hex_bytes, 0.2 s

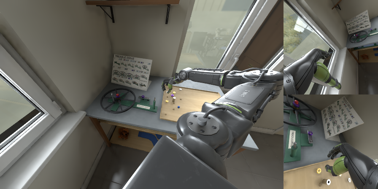R 196 484 583, 1 100 1, -57 -1 82, 27, tips 15 26 124, 24 67 125, 6 68 125, -10 40 66, -21 39 60. L -319 118 -161, -10 97 24, 35 26 -90, 96, tips 15 12 123, 21 -106 124, 4 -106 125, -13 -107 122, -28 -104 102. Base. Head -48 42. Camera 618, 0 67 74, 100 0 0

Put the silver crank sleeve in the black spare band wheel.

6406C484B8217FE84FB908008008008008008008008008008008008008008008008028047FE800800800000800800800800800800800800800800800800800800800800800800800800
